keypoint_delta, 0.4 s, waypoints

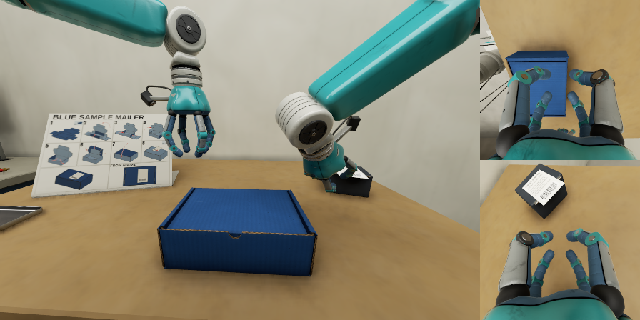R 225 135 371, 60 62 51, -20 73 -66, 33, tips 0 -23 123, 23 0 123, 0 23 123, -23 0 123. L -106 65 349, -1 100 0, -66 -1 75, 43, tips 0 28 123, 28 0 123, 0 -28 123, -28 0 123. Base. Head 0 14. Camera 245, 0 25 97, 100 0 0

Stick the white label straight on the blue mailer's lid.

R570515493446480551493482541t500501500i500500500m500500500r500500500 L500500500497500503503500496t500500500i500500500m500500500r500500500
